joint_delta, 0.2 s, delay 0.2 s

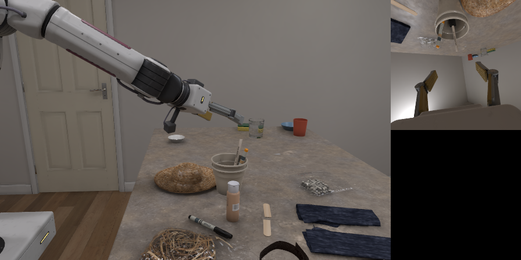R joints -8 16 105 89 28 71, 655 220 246, 68 57 -46, -66 75 -6, 110. Camera 537 -625 428, 4 97 -25, 100 -5 0

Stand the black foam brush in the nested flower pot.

done
